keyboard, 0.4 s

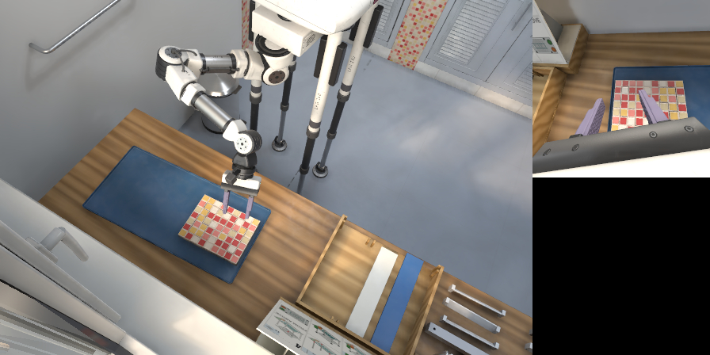R -37 1083 529, -14 77 -63, -98 0 22, 60. Base. Camera 1263, 4 85 52, 100 -5 0

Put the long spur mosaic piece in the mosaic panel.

esc
